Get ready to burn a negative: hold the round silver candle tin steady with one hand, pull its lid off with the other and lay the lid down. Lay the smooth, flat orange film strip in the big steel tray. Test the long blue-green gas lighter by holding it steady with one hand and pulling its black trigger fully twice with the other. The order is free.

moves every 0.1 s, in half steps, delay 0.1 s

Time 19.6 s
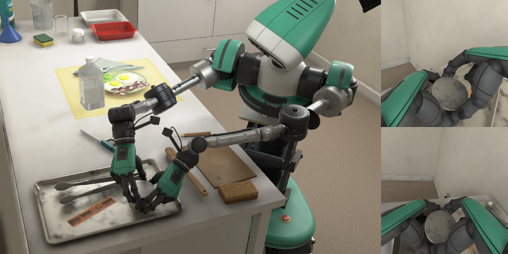C532 R479716506536593494481501402072t515503624i524591626m506589625r490540559l479540554e489698609 L482723506428570501502500600066t515494626i523412626m505413625r490457556l478458551e597685560

R500472500
R500462500r499501499l500501499
R502458501 Lt499472497
R502470501
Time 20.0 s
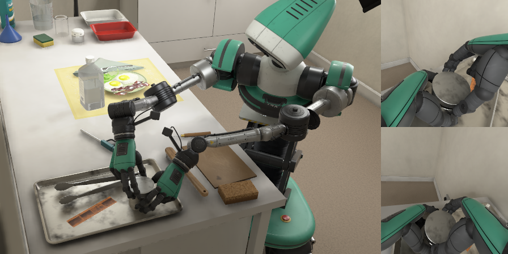C532 R479711506536593493481500402072t515503624i524591626m506590625r490541557l478541552e489696608 L482723506428570502502500600066t516494626i523412626m505413625r490457556l478458551e597685560

Rr500502499
L500498500
hold
hold
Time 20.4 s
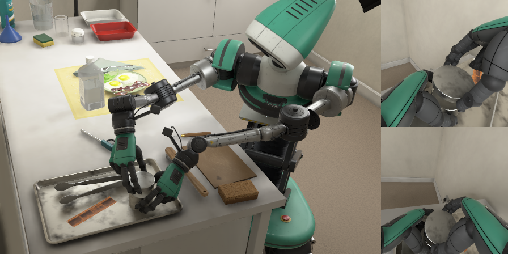C532 R479707506536593493481500402072t515503624i524591626m506590625r490543556l478542551e489694607 L482723506428570501502500600066t514494626i523412626m505412625r490457556l478458551e597685560

R467498527500510500500
R434498552500520500500
R413500568500528500500
R415502567500528500500t503532496
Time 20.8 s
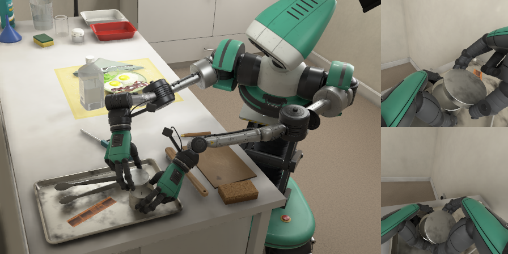C532 R473707510535593491474500403072t515503624i524591626m506590625r490543556l478542551e486695612 L482723506428570501502500600066t514494626i523412626m505412625r490457556l478458551e597685560

R417504566500526500500
R417506566500526500500
R417510566500526500500e476500560
R417514566500526500500e479498560
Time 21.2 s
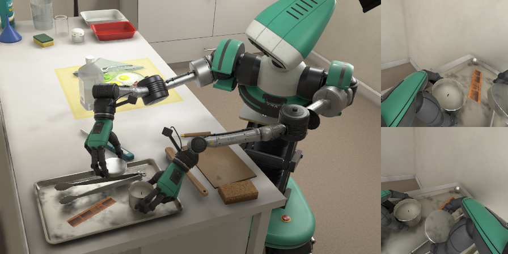C532 R456708524532593484456500410072t516504624i524591626m506590625r490543556l478542551e480698624 L482723506428570501502500600066t514494626i523412626m505412625r490457556l478458551e597685560

R418514564500526500500
R418514564500526500500
R418516564502526501500
R418516564502526501500t500531497i498486500
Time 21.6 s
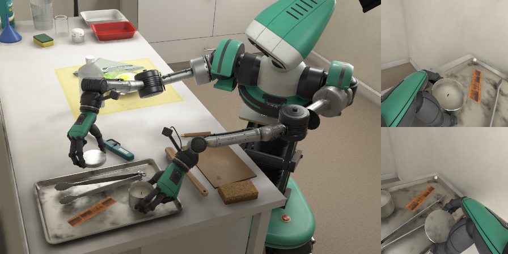C532 R438711537529593478440500420072t517504624i524592626m506590625r490543556l478542551e477697636 L482723506428570501502500600066t514494626i523412626m505412625r490457556l478458551e597685560

R419518563500526500500 Lt502472497m501519497
R423522561500524500500
R442532548500520500500
R460538532500514500500
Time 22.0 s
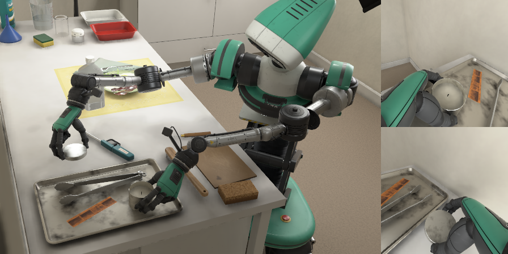C532 R421715549525593474427500432072t516504624i524591626m506590625r490543556l478542551e475697644 L482723506428570501502500600066t514494626i524412626m506412625r490457556l478458551e597685560

R482540516
R493534505
R502520501502502501500
hold
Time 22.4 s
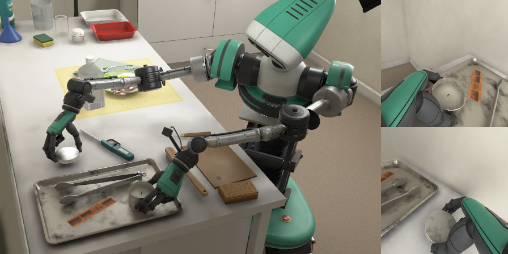C532 R416723554523593472423500437072t516504624i524591626m506590625r490543556l478542551e475698647 L482723506428570501502500600066t515494626i524412626m507412625r490457556l478458551e597685560

hold
R500500500
R500500500
hold
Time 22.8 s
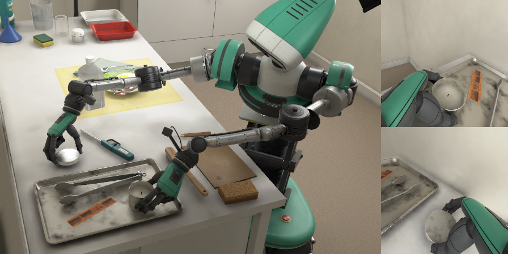C532 R416724554523593472422500437072t516504624i524591626m506590625r490543556l478542551e476699647 L482723506428570501502500600066t515494626i524412626m507412625r490457556l478458551e597685560

R502502501
R502508501
R500510500
R500510500
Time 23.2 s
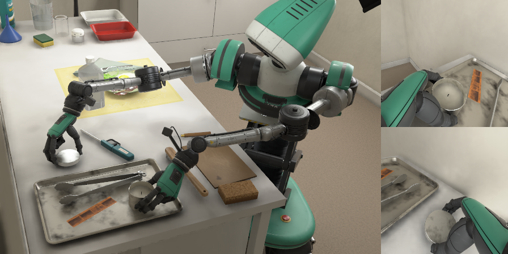C532 R416725554523593473422500437072t516504624i524591626m506590625r490543556l478542551e476699647 L482723506428570501502500600066t515494626i524412626m507412625r490457556l478458551e597685560

R500510500
R502498501
hold
hold
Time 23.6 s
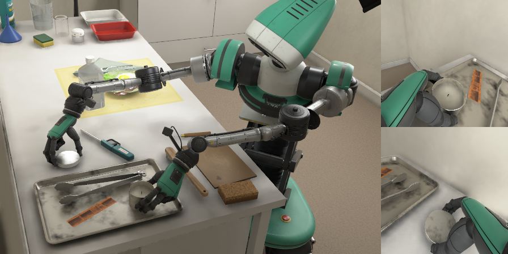C532 R416726554522593472422500437072t516503624i524591626m506590625r490543556l478542551e476699647 L482723506428570501502500600066t515494626i524412626m507412625r490457556l478458551e597685560

Lt503472497i499508500m499519497
hold
hold
Rt500527498i499488501m500487499 Lt501476498i499507500m500516498
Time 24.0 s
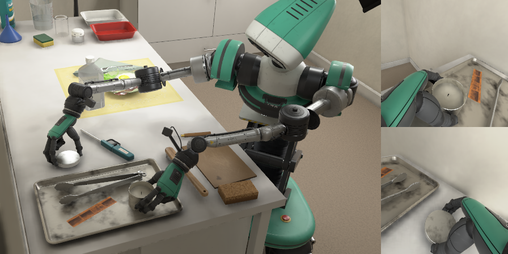C532 R416726554523593472422500437072t516503624i524591626m506590625r490543556l478542551e476699647 L482723506428570501502500600066t516494626i523412626m506413625r490457556l478458551e597685560

Rt500511500i500495500m500494500 Lt500490500i500503500m500507499
Rt500499500i500501500m500501500 Lt499500500i501500500m500499500
Lt500501500i500499500
Rt500499500i500502500m500502500 Lt500501500i500498500m500498500
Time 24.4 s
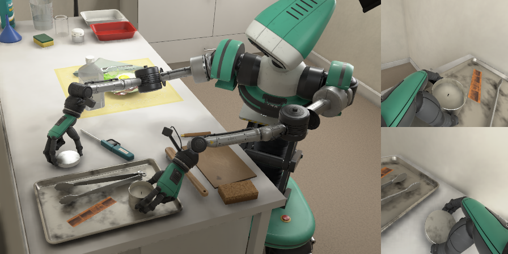C532 R416726554523593472422500437074t515502624i524592626m506591625r490543556l478542551e476699647 L482723506428570501502500600068t516495626i523412626m506412625r490457556l478458551e597685560

Rt500499500i500502500m500502500 Lt500501500i500497500m500498500
Rt500496500i500504500m500504500 Lt500504500i500495500m500495500
Rt500491500i500509500m500510500r500499502l500500503 Lt500510499i500492500m500489500r500501502l500501501
Rt500489499i500510499m500512500r500498506l501498505 Li500492500r500502506l501502505
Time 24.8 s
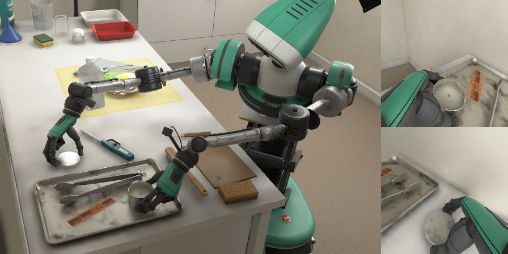C532 R416726554523593472422500437080t515499624i524595626m506593625r490543556l478542551e476699647 L482723506428570501502500600074t516498625i523408626m506408625r490457556l478458551e597685560

Rt500493499m500510500r500499504l500499503 Lr500502505l500502504
Ri500501500m500504500r500498506l501498504 Lt499503500m501498500r500502504l500500504
Rm499500500r500499505 Li500499500r500502503l500501504
R500496500m500499500l501499503 L502496501r500501503l501501504
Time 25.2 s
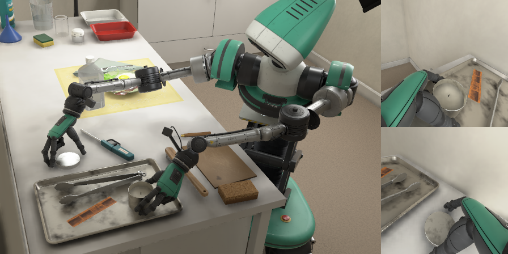C532 R416726554523593472422500437096t515489623i524605625m506606625r490541561l478540556e476699647 L482723506428570501502500600093t515507625i524400626m506399625r490459561l478460555e597685560

R500466500r500500502 L520468501
R502428501t500501500l500500501 L545432499r500500502
R519408505499498502500l500500501 L572412495
R542418512502494504500 L587420492r500499501e598456436
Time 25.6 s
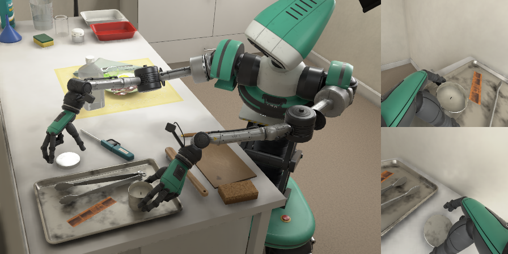C532 R416720554523593472422501437096t515489623i524604625m506605625r490540565l479539559e475698646 L485717506428570501502501600093t515507624i524400626m507399626r490461564l479461559e603682554

R567452517503490505500 L598440488r500499501e607464443
R586486522506488505500 L607456484e612474453
R597512524506486505500 L611466483e613484461
R599518525508486506500 L612468481e614486472
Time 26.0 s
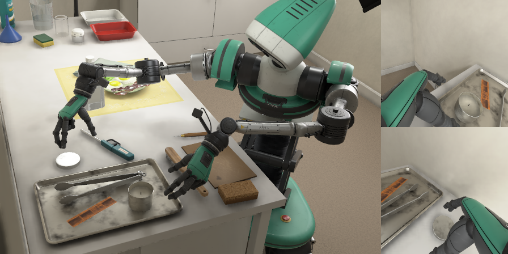C532 R428709557521595475426499433096t515490623i524604625m506605625r490540566l479539560e474694655 L505705504428570501502501600093t515508624i524400626m507399626r490460566l479461559e624675542

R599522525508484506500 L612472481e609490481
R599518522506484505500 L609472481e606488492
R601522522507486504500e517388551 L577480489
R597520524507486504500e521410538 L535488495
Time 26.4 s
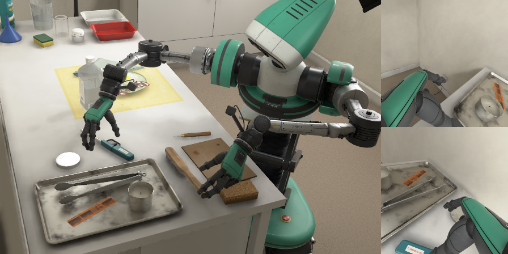C532 R448713561517597482433498426096t515490623i524604625m506605625r490540566l479539560e476679671 L527699500428570501502501600093t515508624i524400626m507399626r490460566l479461559e647673538

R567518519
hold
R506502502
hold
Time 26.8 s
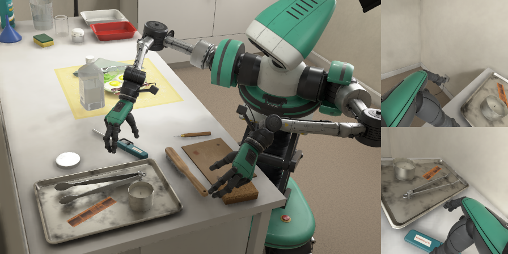C532 R461716565516598486438499422096t515490623i524604625m506605625r490540566l479539560e479666676 L531698499428570501502500600093t515508624i524400626m507399626r490460566l479461559e651672538

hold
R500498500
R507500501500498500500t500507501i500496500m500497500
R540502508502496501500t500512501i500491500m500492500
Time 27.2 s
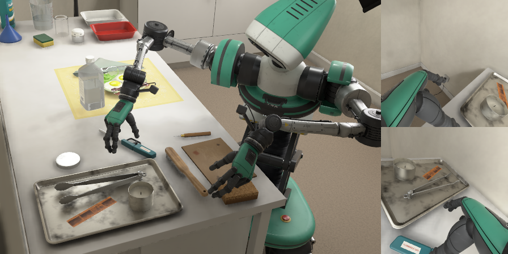C532 R462716565517598486438499422096t515490623i524604625m506605625r490540566l479539560e479666676 L531698499428570501502500600093t515508624i524400626m507399626r490460566l479461559e651672538

R575506513502494501500t500515501i500487500m500488500
R572524513t500512500i500488500m500488500
R545542509501498498500t500506500i500488500m500488500
R517548504t500506500i500494500m500490500
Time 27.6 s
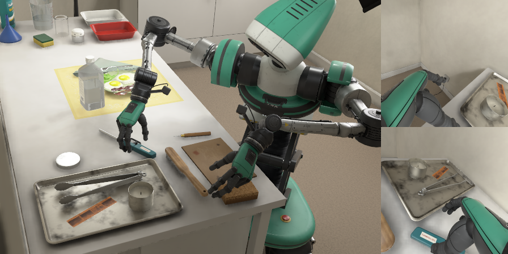C532 R473718567516598487440499420071t515505625i524590625m506593625r490540566l479539560e480661678 L531697499428570501502500600093t515508624i524400626m507399626r490460566l479461559e651672538

R504538501i500496500m500495500
R502520501m500499500
R502506501t500511499i499494500m500496499r500500499l500500499
Rt500502500i500498500m500498500r500500501l501500500
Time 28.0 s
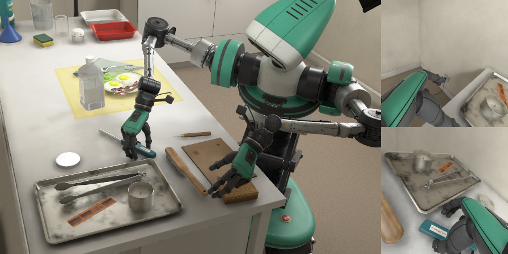C532 R475726567517598488440500420058t515511625i524583625m506584625r490540566l479539560e480663677 L531698499428570501502500600093t515508624i524400626m507399626r490460566l479461559e651672538

Rt500498500i500501500r500500501
Rl500500501
hold
R503478500
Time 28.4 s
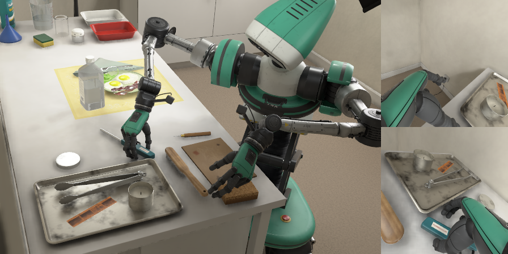C532 R475726567517598488440500420055t515512624i524582625m506582625r490540566l479539560e480663677 L531698499428570501502500600093t515508624i524400626m507399626r490460566l479461559e651672538

R508442499499502502500
R514444499499504502500
R517494501500506500500
R513538500
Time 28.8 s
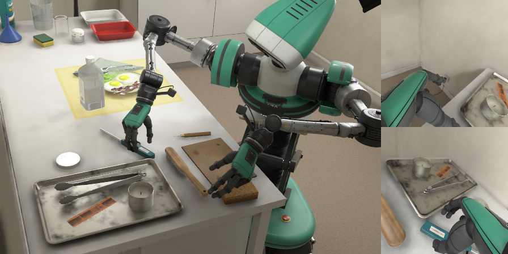C532 R476718567516598487439499421056t515511624i524582625m506582625r490540566l478539560e481661678 L531697499428570501502500600093t515508624i524400626m507399626r490460566l479461559e651672538

R506548499500502500500
R501532498 L500500500
R502514501
hold
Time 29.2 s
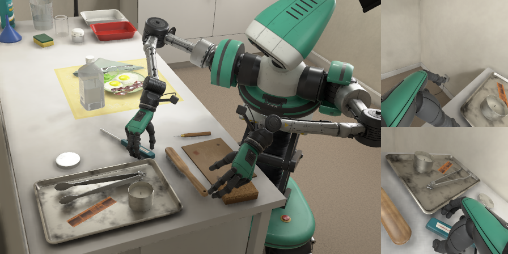C532 R478726567516598487437500422056t515511624i524582625m506582625r490540566l478539560e480663677 L531698499428570501502500600093t515508624i524400626m507399626r490460566l479461559e651672538

hold
R500500500
Rt500506500i500495500m500495500
hold
Ri500495500m500495500
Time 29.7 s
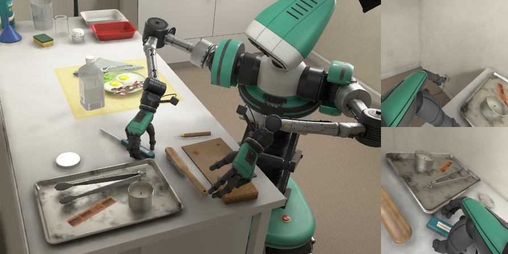C532 R478726567516598487437500422054t515512624i524581625m506581625r490540566l478539560e480663677 L531698499428570501502500600093t515508624i524400626m507399626r490460566l479461559e651672538

Rt500504500i500495500m500495500
Rt500504500i500495500m500495500
Rt500504500i500495500m500495500
Rt500504500i500495500m500495500
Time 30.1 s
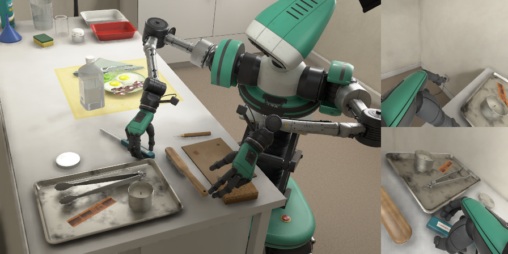C532 R478726567516598487437500422040t515519624i524574625m506574625r490540566l478539560e480663677 L531698499428570501502500600093t515508624i524400626m507399626r490460566l479461559e651672538

Rt500504500i500495500m500495500
Rt500504500i500495500m500495500
Rt500504500i500495500m500495500
Rt500505500i500495500m500495500
